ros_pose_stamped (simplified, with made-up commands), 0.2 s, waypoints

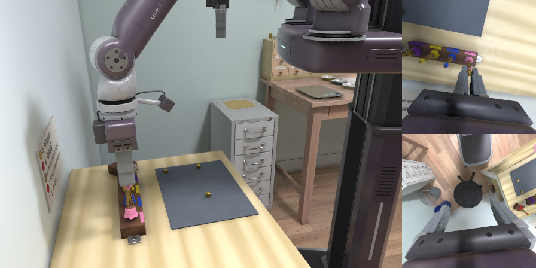R 322 -138 331, 0 0 -100, 0 100 0, 94. L 481 437 122, -1 0 -100, -33 94 0, 11. Base. Camera 285 980 431, 9 -92 -37, -100 -9 -2
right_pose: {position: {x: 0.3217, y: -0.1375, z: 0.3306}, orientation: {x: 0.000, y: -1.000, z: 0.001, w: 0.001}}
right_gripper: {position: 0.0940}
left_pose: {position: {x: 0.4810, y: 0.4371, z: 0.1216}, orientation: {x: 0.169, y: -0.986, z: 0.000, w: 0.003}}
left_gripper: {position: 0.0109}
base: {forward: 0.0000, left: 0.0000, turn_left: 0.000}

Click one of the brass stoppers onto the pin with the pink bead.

right_pose: {position: {x: 0.3214, y: -0.1377, z: 0.3305}, orientation: {x: 0.000, y: -1.000, z: 0.000, w: 0.001}}
left_pose: {position: {x: 0.4810, y: 0.4369, z: 0.1173}, orientation: {x: 0.169, y: -0.986, z: 0.000, w: 0.002}}
left_gripper: {position: 0.0000}
base: {forward: -0.0002, left: 0.0000, turn_left: 0.000}
